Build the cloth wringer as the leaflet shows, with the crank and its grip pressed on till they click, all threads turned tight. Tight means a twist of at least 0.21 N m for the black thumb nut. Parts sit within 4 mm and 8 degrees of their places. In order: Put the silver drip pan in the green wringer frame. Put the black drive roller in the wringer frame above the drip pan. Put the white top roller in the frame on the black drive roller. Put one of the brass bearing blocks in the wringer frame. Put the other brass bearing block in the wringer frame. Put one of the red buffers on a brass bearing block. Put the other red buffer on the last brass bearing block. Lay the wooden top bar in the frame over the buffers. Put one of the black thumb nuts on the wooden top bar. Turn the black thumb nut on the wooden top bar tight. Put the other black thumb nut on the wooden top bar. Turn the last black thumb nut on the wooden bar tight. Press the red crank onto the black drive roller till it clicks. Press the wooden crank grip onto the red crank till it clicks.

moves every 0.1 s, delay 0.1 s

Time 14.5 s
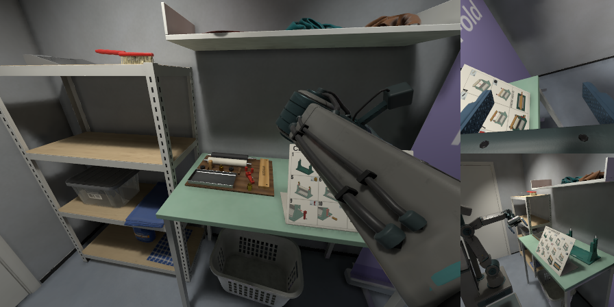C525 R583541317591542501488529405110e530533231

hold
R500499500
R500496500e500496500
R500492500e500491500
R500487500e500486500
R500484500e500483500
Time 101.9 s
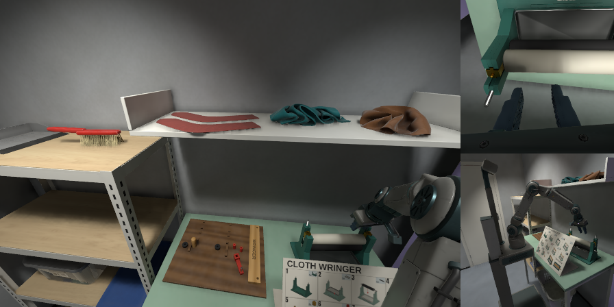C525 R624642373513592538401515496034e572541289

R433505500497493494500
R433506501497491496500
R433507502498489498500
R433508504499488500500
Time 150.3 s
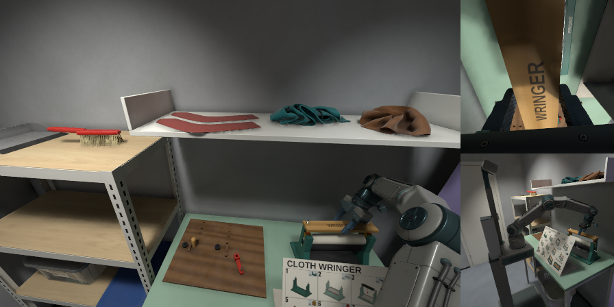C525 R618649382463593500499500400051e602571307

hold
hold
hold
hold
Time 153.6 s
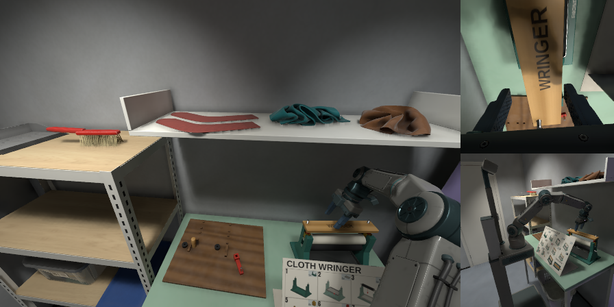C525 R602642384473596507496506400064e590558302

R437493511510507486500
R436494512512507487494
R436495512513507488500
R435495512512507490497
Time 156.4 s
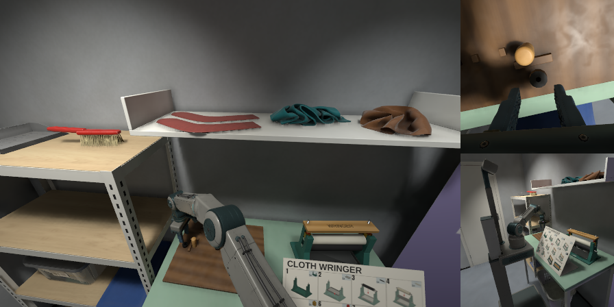C525 R443685397500600500473500404041e496595335

hold
hold
R499509500500501500500
R499518499500502500500
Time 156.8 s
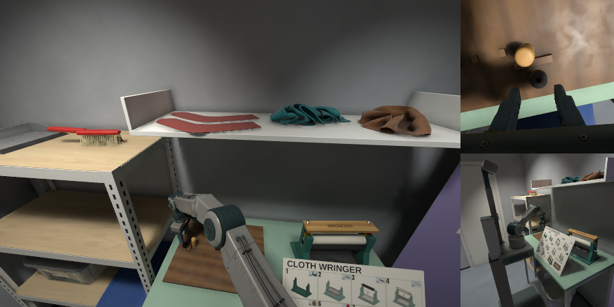C525 R442686397500600500472500404041e496596336

R499525499500502500500
R500526499500502500500
R500523500
R500517500
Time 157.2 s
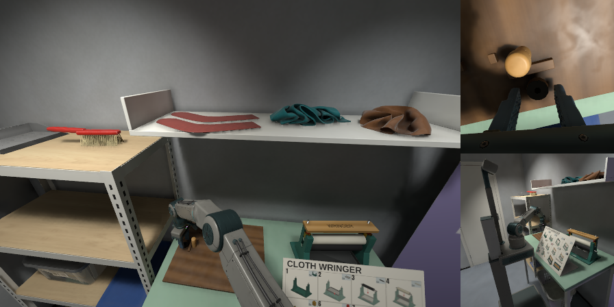C525 R442696397500600500470500405041e495602337

R500509500
hold
hold
R500500500500500500460
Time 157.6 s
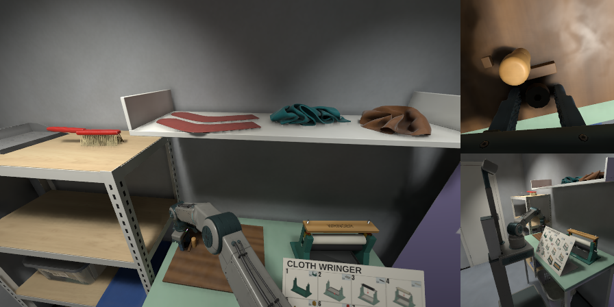C525 R442699397500600500470500405041e494604337

hold
hold
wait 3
R500491500
R501480500501500501500
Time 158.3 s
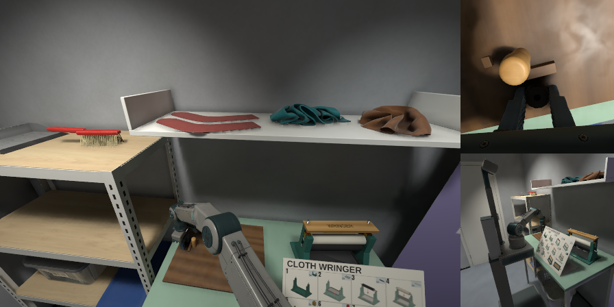C525 R442699397500600500470500405027e494603337

R503468500502498501500
R508460501503496502500
R518453502506493504500
R529450502509489505500
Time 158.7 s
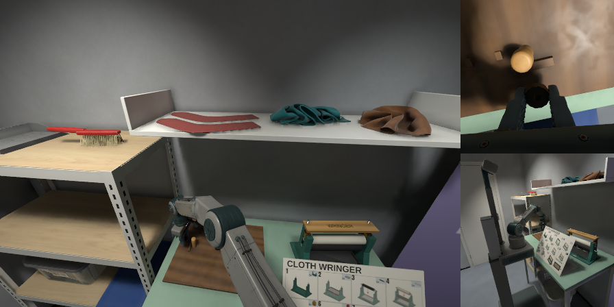C525 R445684397498600504474503404027e501587334

R540452501512487505500
R547458501514485504500
R552464502515484503500
R555469502515483500500
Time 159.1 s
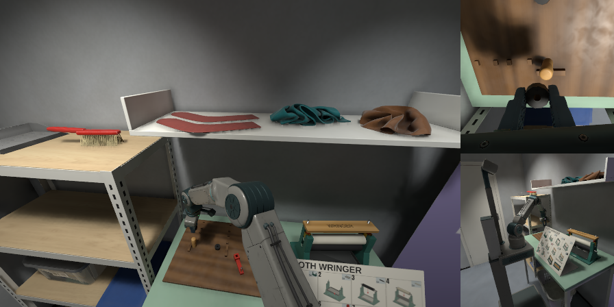C525 R462665397489597521493521402027e519562325

R558473501515482497500
R559475500513481494500
R561478500510480491500
R562481500507480489500
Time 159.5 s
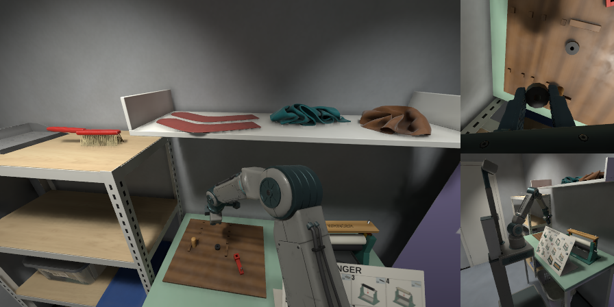C525 R487654398486592538520540411027e535549314

R563483499504481487500
R563483499503481486500
R563485497501481486500
R564487495498481487500
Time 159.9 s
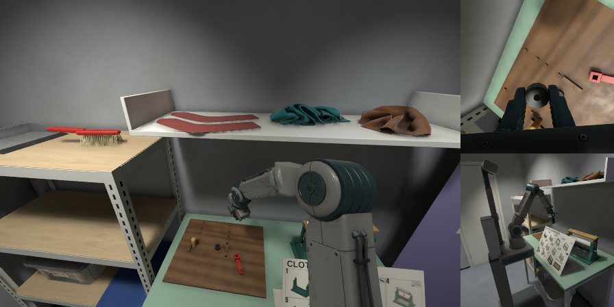C525 R513647397492591540552538424027e549544307

R564488492494481487500
R564488489490481488500
R563488487487481490500
R563488487486482492500
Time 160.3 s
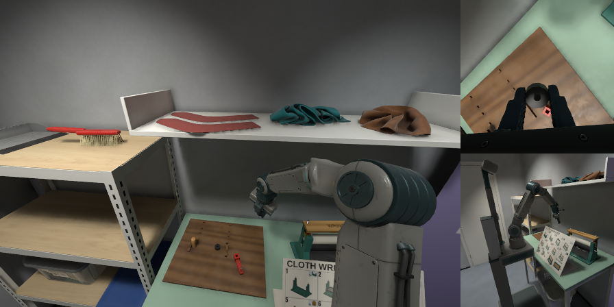C525 R541642393500596529577519439027e563544302

R563489488485484495500
R562489488485485497500
R560489489488487499500
R555490489490490500500
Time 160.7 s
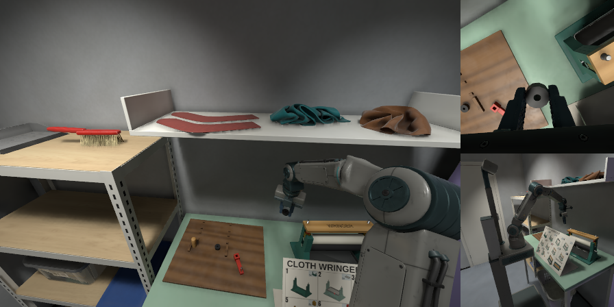C525 R567637387502600509590502457027e576548301

R544493491493493501500
R532497494496495501500
R518503497
R507507499
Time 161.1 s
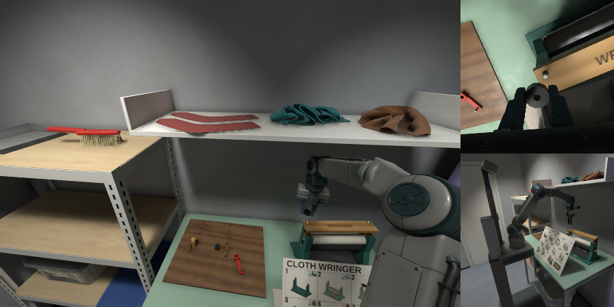C525 R584634384500600500594500466027e582551300

R501506500
hold
hold
hold
R500501500
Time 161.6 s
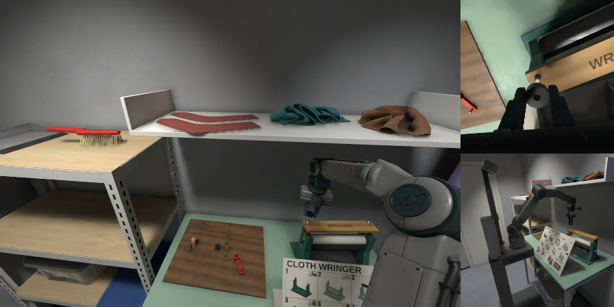C525 R585636384500600500594500466027e582551301

R500504500
R501506500
R501506501
R500505501
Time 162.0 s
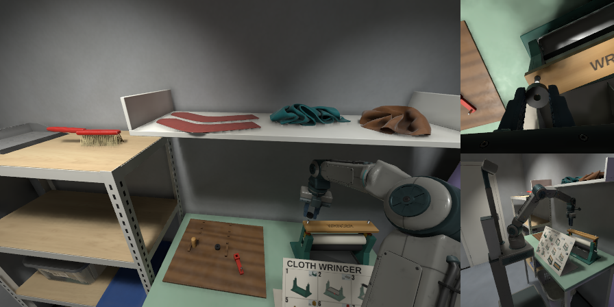C525 R585638384500600500594500466027e583552301

R500505501
R500505501
R500506501
R500506500
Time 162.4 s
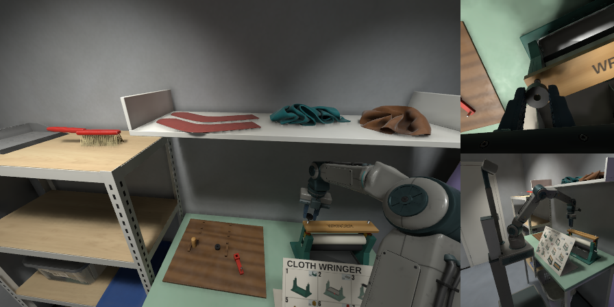C525 R585640385500600500594500466027e583552302

R500506500
R500506500
R500506500
R500505500
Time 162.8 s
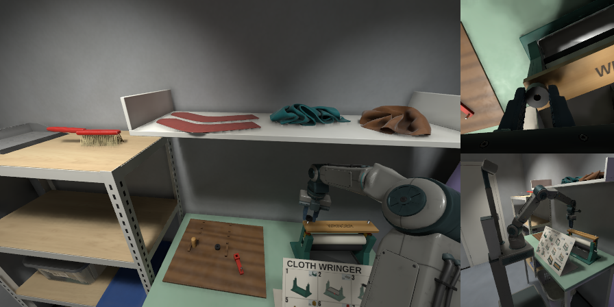C525 R585643385500600500594500466027e584553303

R500505500
R500506500
R500506500
R500505500
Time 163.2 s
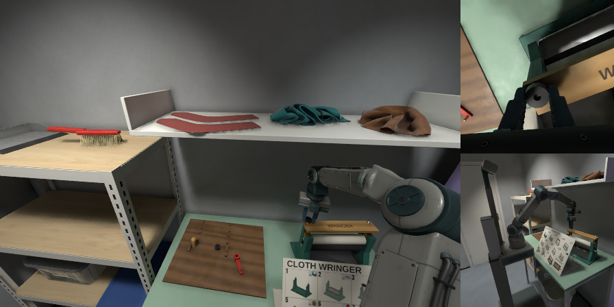C525 R585646385500600500594500466027e584554303

hold
hold
hold
hold
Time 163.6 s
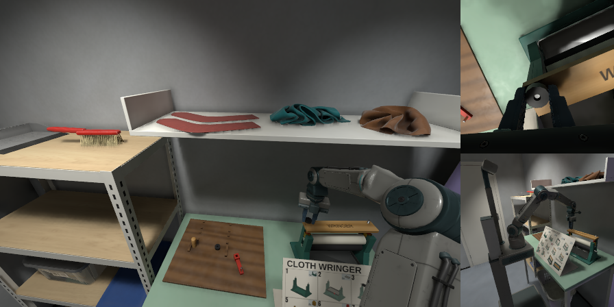C525 R585646385500600500594500466027e584554304

R500502500500521500507
R500501500500543500500
R500501500500555499500
R500501500500559499500
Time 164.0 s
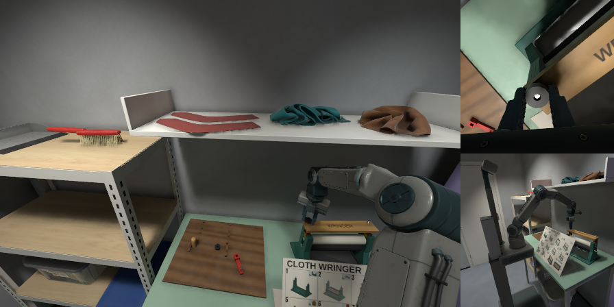C525 R585646385500600501566500425027e580552305

R500501500500561500500
R500501500500561500500
R500501500499560500500
R499501500499560500500
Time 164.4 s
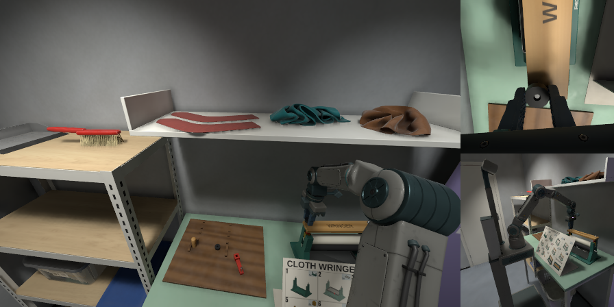C525 R585646385501600501482501402027e573550307

R499501500500561499500
R499501500500561499500
R500501500500561500500
R500501499499561500500
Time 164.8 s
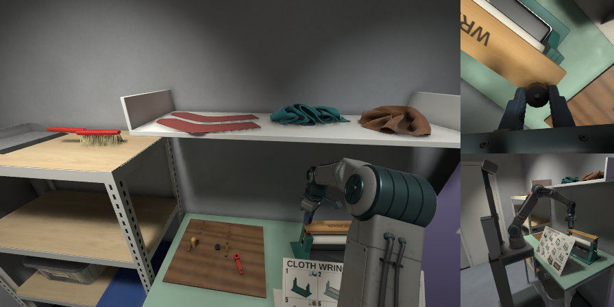C525 R585646385501600501412501452027e566549309

R500501499499561500500
R499501499500560500500
R499501499500560500500
R499501499500561500500
